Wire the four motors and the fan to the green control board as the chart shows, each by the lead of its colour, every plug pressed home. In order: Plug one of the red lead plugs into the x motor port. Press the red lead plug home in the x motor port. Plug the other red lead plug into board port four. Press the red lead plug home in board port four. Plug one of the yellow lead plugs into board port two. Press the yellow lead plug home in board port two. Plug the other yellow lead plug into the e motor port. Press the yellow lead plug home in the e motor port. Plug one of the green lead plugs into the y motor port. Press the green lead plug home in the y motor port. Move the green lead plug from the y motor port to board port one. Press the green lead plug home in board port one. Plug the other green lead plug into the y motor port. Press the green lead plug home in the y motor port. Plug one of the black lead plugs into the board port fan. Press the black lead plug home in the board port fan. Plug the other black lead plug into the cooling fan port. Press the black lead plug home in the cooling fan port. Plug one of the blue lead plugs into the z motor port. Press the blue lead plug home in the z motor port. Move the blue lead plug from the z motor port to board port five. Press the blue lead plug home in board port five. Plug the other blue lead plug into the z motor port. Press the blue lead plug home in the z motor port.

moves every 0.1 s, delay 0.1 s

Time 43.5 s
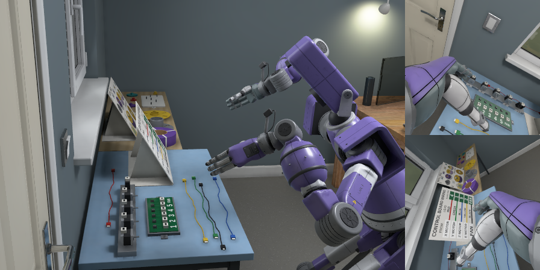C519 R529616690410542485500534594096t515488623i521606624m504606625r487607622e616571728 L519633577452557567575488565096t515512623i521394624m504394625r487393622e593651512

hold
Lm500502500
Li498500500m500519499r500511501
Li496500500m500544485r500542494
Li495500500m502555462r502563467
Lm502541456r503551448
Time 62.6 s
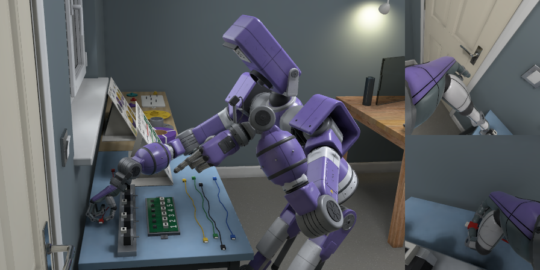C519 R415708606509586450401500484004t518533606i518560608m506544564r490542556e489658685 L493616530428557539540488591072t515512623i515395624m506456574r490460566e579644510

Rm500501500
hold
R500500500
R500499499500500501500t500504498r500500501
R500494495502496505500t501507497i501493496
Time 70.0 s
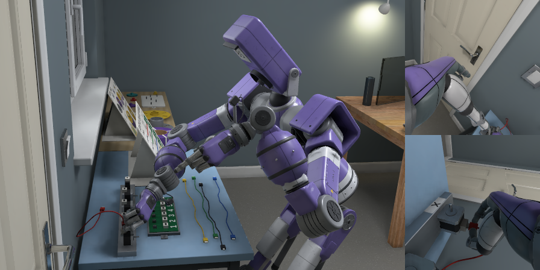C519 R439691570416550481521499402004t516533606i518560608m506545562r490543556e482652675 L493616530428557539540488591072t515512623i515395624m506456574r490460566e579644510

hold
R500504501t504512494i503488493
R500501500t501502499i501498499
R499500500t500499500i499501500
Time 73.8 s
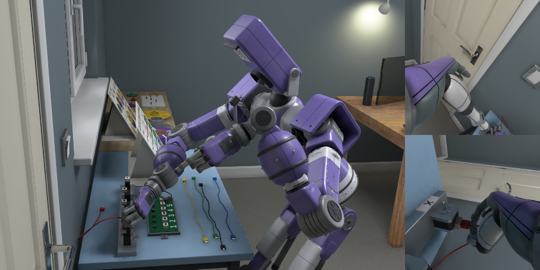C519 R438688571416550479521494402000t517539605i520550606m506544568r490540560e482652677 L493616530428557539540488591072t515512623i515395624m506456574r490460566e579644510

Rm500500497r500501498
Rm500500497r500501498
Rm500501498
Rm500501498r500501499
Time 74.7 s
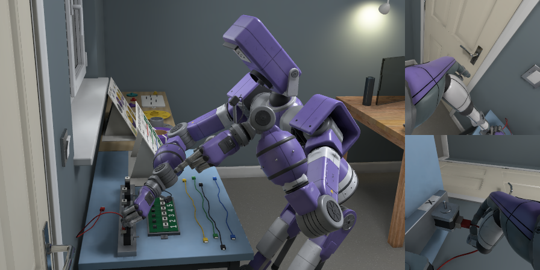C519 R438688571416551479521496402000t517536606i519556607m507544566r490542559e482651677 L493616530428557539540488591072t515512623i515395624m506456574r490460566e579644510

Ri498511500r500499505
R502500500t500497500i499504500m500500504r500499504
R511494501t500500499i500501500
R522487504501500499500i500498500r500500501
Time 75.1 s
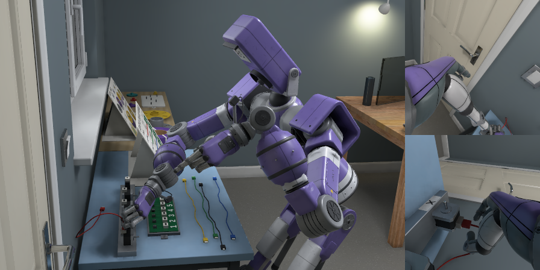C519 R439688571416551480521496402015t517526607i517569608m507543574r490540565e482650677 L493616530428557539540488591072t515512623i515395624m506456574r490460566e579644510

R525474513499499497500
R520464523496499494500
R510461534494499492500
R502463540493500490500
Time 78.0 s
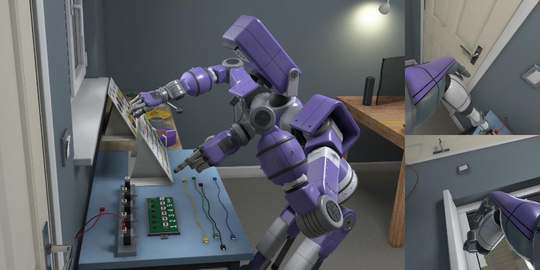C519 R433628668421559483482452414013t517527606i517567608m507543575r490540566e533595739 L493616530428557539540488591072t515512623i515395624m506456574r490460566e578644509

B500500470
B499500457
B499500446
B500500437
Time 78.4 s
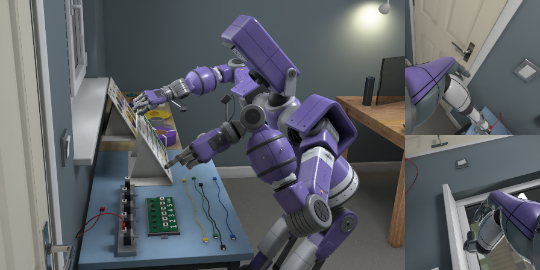C519 R436628679420559489475452416013t517527606i517567608m507543575r490540566e542595743 L485616537431557545547488587072t515512623i515395624m506456574r490460566e570644510

B500499430
B500499424
B499499420
B499500419
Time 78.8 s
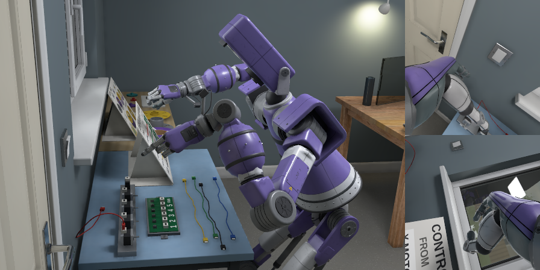C519 R449628708420559505459452422013t517527606i517567608m507543575r490540566e565595750 L469616559442557558563488576072t515512623i515395624m506456574r490460566e546644517

B500500418
B500500422
B500500429
B499500434
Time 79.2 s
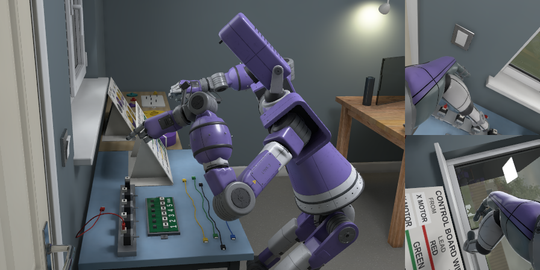C519 R471628737423559523443452434013t517527606i517567608m507543575r490540566e593595751 L456616588456557569579488560072t515512623i515395624m506456574r490460566e522644529

B500499444
B500499454
B500500465
B500500478
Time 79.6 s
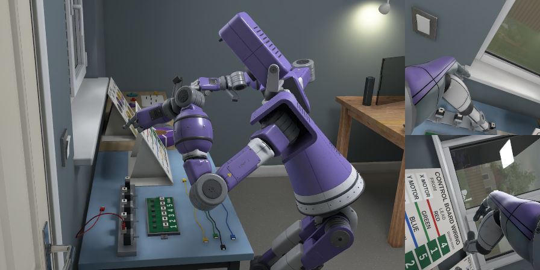C519 R491628756428559536432452444013t517527606i517567608m507543575r490540566e613595749 L451616611468557576588488546072t515512623i515395624m506456574r490460566e506644542

hold
hold
hold
L493513504498504497500t500495501i500505501 B500500499
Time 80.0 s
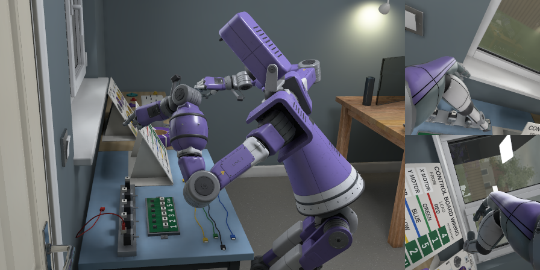C519 R495628759429559539430452447013t517527606i517567608m507543575r490540566e618595748 L451616616471557577590488542072t515512623i515395624m506456574r490460566e502644545

L486527508496508495500t500489501i500510501
L480540512495511493500t500488501i500511501
L478544513495513493500t500489500i500513496
L477549513496513493500t500490494i500513488
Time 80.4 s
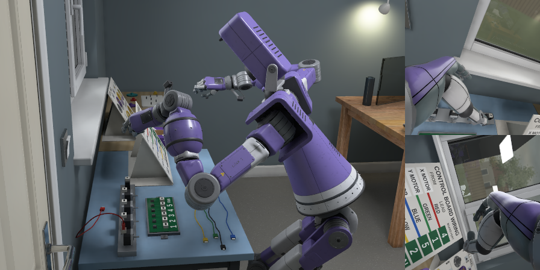C519 R496628759429559539430452447013t517527606i517567608m507543575r490540566e618595748 L446625620482562576593484534057t515502624i516404625m506456574r490460566e503647546

L476550513498512494500t500488487i500514483
L476549512500511496500t501489483i501510487
L476550512500510497500t501491488i501510494
L476550510501509499500t501489494i501510499
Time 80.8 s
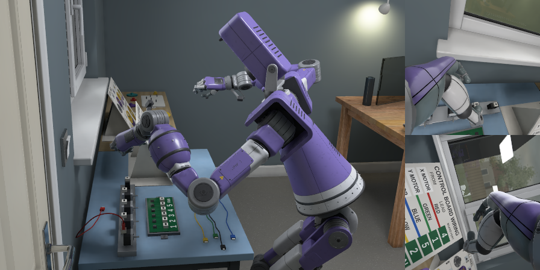C519 R496628759430559539430452447013t517527606i517567608m507543575r490540566e618595748 L438643625500566575595478519036t516489616i516421611m506456574r490460566e504653550

L475549509501508500500t501490498i501505500
L473549507500507502500t500495499i500505500
L472547505499505504500
L471547503496505507500i500502500
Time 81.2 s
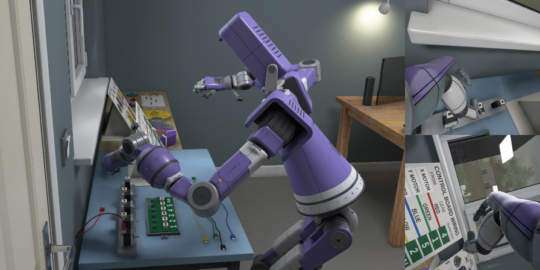C519 R496628760430559539430452447013t517527606i517567608m507543575r490540566e618595748 L427666629512565575597476505018t517476607i517431608m506456574r490460566e504658556

L470547501494505509500t500499500
L472547499490506510500t500497500
L477546497488507510500t500500499i500502499
L484544496487507510500t501496499i501505498m500500498r500500498
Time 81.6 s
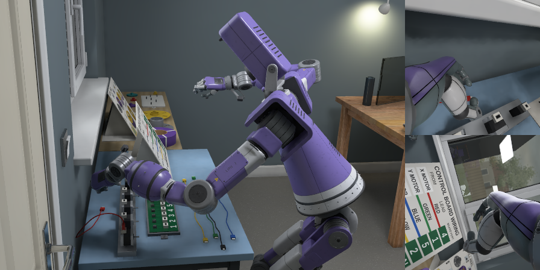C519 R496628760430559539430452447013t517527606i517567608m507543575r490540566e618595748 L416687630511572568599487498016t517475607i517433608m506457574r490460566e502660565

L490541495487507509500t500499500i500501500m501500500r500500499
L495534496488506507500t501496499i501503499m500500499r500500499
L498523497491505505500t500500501i499497501m500500502r500500501
L500511498495502503500
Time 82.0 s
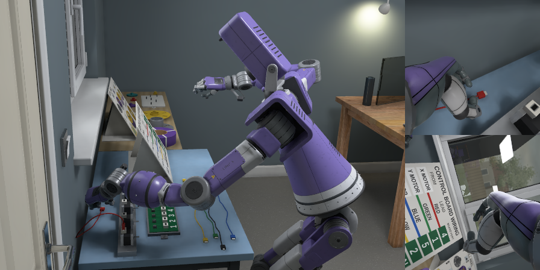C519 R496628760430559539430452447013t517527606i517567608m507543575r490540566e618595748 L411704628508584554599498489012t517473606i518435607m507457573r490460565e500660571

L500504499t500501501m500500501
Li500499500
L500500500500500500500
hold
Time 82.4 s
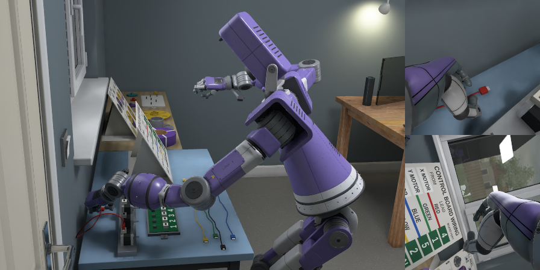C519 R496628760429559539430452447013t517527606i517567608m507543575r490540566e618595748 L411707627507586550599500487014t517473607i517433608m506457574r490460566e500660571

L500501502
L498505511501501500500
L497510519501502500500
L497513519
L498512513
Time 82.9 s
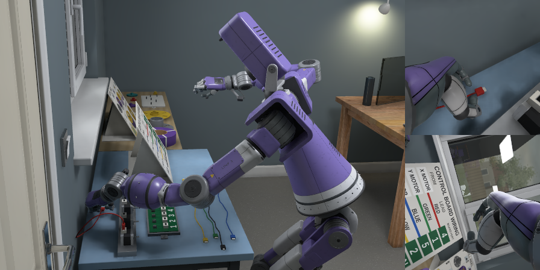C519 R496628759429559539430452447013t517527606i517567608m507543575r490540566e618595748 L410708630507586551599500486014t517473607i517433608m506457574r490460566e499660575

L499509506
L499506502
hold
hold
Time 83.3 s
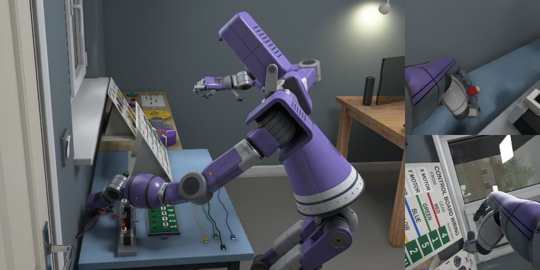C519 R496628760429559539430452447013t517527606i517567608m507543575r490540566e618595748 L410713635508586551599500485014t518473606i517433608m506457574r490460566e498660579

hold
Lt500495500i501505500
hold
hold
Li500505500
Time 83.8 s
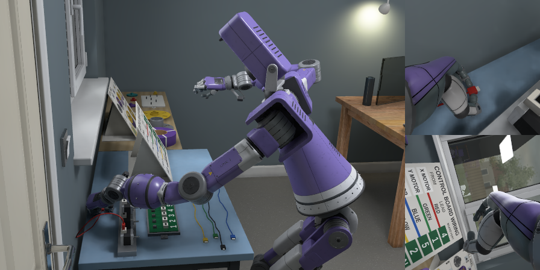C519 R496628760429559539430452447013t517527606i517567608m507543575r490540566e618595748 L410713635508586550599500485009t518470606i518436608m506457574r490460566e498660579

Li500505500
Lt499498500i500505500
Lt499500499i500501499
Lt500496497i501504497m500500497r500500498
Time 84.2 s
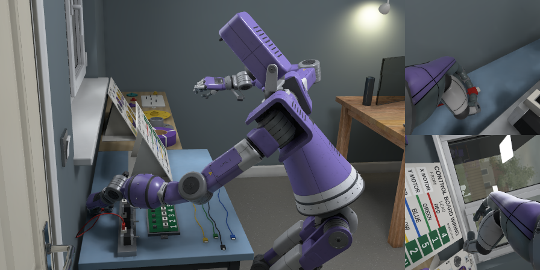C519 R496628760429559539430452447013t517527606i517567608m507543575r490540566e618595748 L410713635507586551599500485005t518468607i518440608m506457574r490460566e498660579

Lt501493496i502507496r500500497
Lm500500497
Li501506497m500500497r500500497
Lt500496498m500500497r500500497
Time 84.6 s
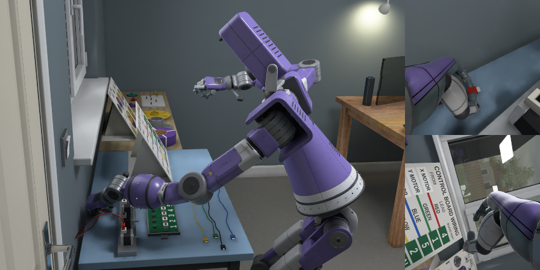C519 R496628759429559539430452447013t517527606i517567608m507543575r490540566e618595748 L410713635508586550599500485004t518467605i519440607m506457571r490460563e498660579

Lt500499499i500503498m500500497
Lm500500497r500500497
L500499500t499498499i500504498m500500497
L500496500t499500499i500503499m500500497r500499497
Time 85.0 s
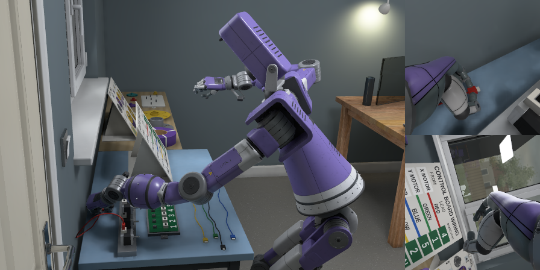C519 R496628760429559539430452447013t517527606i517567608m507543575r490540566e618595748 L410713635508586550599500485004t519467605i519440607m506457567r490460559e498660579

L500492500
L500489500m500499498
L500486500t501497500i501505499r500499499
L500483500
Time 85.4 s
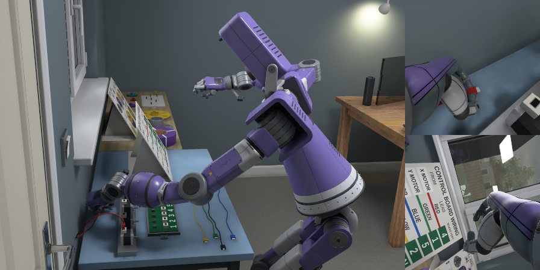C519 R496628760429559539430452447013t517527606i517567608m507543575r490540566e618595748 L410710635508586550599500485005t518468605i518440607m506456564r490459557e499660578

L500486500
L500493500
hold
hold
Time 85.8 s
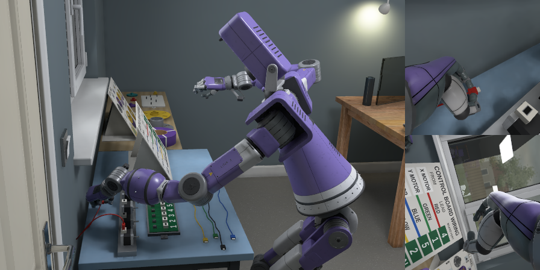C519 R496628760429559539430452447013t517527606i517567608m507543575r490540566e618595748 L410705635508586550599500485005t518468606i518441608m506456564r490458557e498659576

L502488497501502507500t500495498i501505497e505502485
L504475494501505514500t500492497i501508496
L507468492500506517500t500491496i501509495r500499500
L510467493500506518500t501489494i502511493
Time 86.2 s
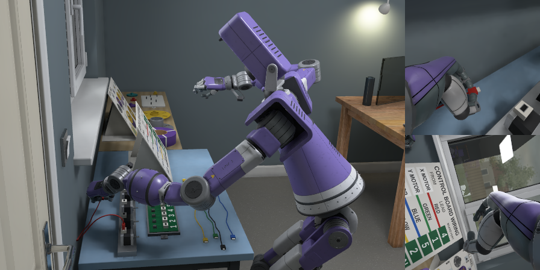C519 R496628760429559539430452447013t517527606i517567608m507543575r490540566e618595748 L410699633499586551597513481005t518468606i518441608m506456564r490458557e500660571

L513467493499507518500t501487493i503513492m500499499
L514466492499507519500t501485492i503515491r500500499
L515465492499506519500t502484491i503516490
L516466492499505519500t502482490i500518488
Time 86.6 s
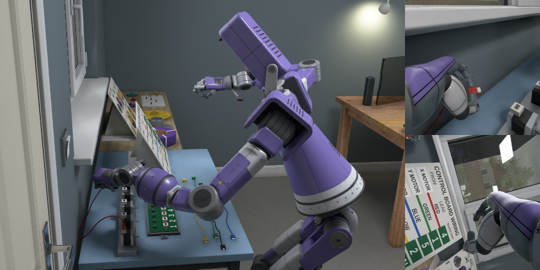C519 R496628760429559539430452447013t517527606i517567608m507543575r490540566e618595748 L415685630481584551588538472004t518467606i521441608m506455563r490457556e507662559

L515465491498505519500t503482490i503518488
L515464490498504519500
L515462489498503519500
L515462489498503518500
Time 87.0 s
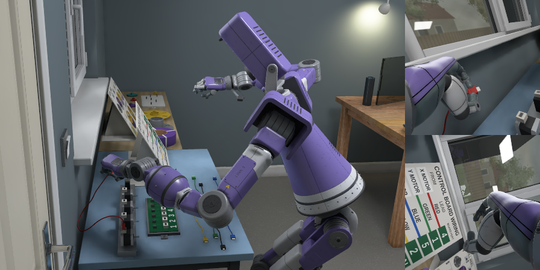C519 R496628760429559539430452447013t517527606i517567608m507543575r490540566e618595748 L420669626461577551573559466005t518467607i518441608m506455563r490457556e513662549

L515460489498503519500
L516459488498503519500
L517459489498503519500
L518458489498503519500
